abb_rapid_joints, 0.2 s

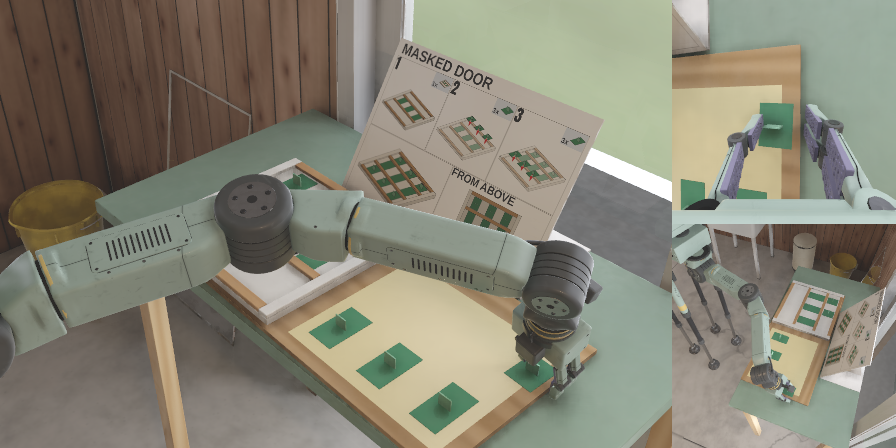R joints 1 99 101 51 99 88 -62, 910 -235 33, 30 26 -92, 21 -96 -20, 53. Torso joints 617. Camera 273 -821 854, 39 72 -58, 88 -48 -1
MoveAbsJ [1.1,99.1,100.9,50.6,99.2,88.2,-61.8], vmax, fine, tool0;
g_MoveTo 52.9;
Set_torso [617.4];

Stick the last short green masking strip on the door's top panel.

MoveAbsJ [-4.6,100.5,98.8,59.3,99.2,84.9,-65.4], vmax, fine, tool0;
g_MoveTo 33.8;
